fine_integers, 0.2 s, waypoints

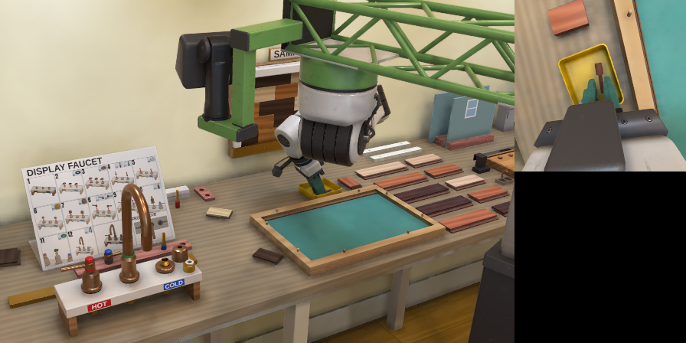R 710 -504 815, -19 -43 -88, -92 39 0, 16. Base. Camera -320 948 1670, 60 -68 -41, -74 -67 3
71016,-50395,81549,14884,-22603,3758,1607,0,0,0

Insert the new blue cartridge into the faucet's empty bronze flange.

71017,-50393,81550,14884,-22602,3758,1607,0,0,0
